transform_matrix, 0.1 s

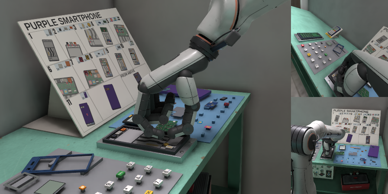R 575 52 792, -6 18 -98, 90 43 2, 0, tips 25 53 155, 26 80 157, 9 61 105, -14 57 94, -30 56 84. Base. Camera 281 654 1098, 47 -83 -30, -88 -47 -5
matrix: -0.430 0.901 -0.062 0.575 0.884 0.433 0.177 0.052 0.186 0.022 -0.982 0.792; gripper: 0.000; thumb: 0.025 0.053 0.155; index: 0.026 0.080 0.157; middle: 0.009 0.061 0.105; ring: -0.014 0.057 0.094; little: -0.030 0.056 0.084
base: 0.000 0.000 0.000

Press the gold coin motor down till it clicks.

matrix: -0.430 0.901 -0.064 0.576 0.883 0.434 0.177 0.045 0.188 0.020 -0.982 0.797; thumb: 0.024 0.057 0.155; index: 0.026 0.074 0.157
